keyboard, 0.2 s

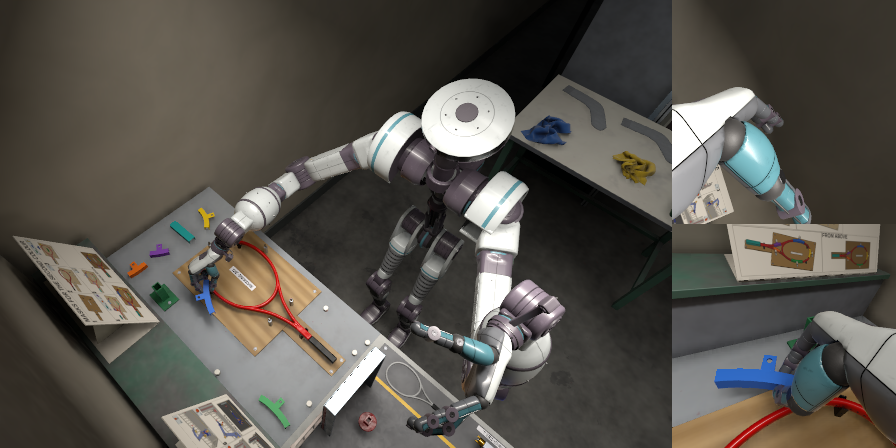R -417 1497 701, 5 91 -41, -99 -1 -14, 4, tips 21 41 152, 24 76 155, 9 55 79. L 169 692 180, -99 -15 -3, 2 -31 95, 119, tips 21 14 152, 30 -130 154, 6 -130 154. Base. Camera 1596, 4 83 56, 100 -5 0

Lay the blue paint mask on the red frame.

R> a4 f4 w17 q12 x4 middle 0 1 -1
